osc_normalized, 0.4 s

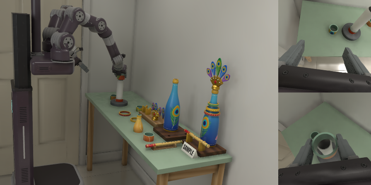R 529 99 926, 42 66 -62, 84 -54 0, 56. L 334 338 924, 73 -11 -67, -14 -99 1, 94. Base. Camera -248 -1855 1356, 42 87 -25, 91 -41 7

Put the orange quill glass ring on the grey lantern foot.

[0.001, -0.004, -0.002, 0.005, -0.005, 0.000, 0.02, 0.000, -0.004, 0.002, 0.000, 0.000, 0.000, -1.00, 0.000, 0.139, 0.000]
